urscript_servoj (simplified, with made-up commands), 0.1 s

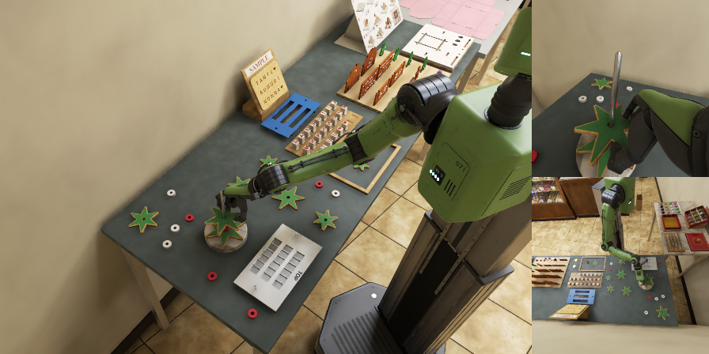R joints -3 28 98 -60 82, 500 -374 85, 37 20 -91, 46 -89 0, 30, tips 17 16 111, 16 77 109, 6 45 63, -11 43 56. Torso joints 871. Base. Camera 702 373 1159, -26 -60 -76, -92 39 1
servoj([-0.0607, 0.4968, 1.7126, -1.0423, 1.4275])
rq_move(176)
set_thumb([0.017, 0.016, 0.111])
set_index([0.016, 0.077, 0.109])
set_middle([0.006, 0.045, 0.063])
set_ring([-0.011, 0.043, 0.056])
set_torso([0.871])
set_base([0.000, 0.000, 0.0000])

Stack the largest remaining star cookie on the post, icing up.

servoj([-0.0603, 0.4954, 1.7140, -1.0438, 1.4263])
rq_move(216)
set_thumb([0.018, 0.033, 0.107])
set_index([0.019, 0.060, 0.104])
set_base([0.000, 0.000, 0.0003])
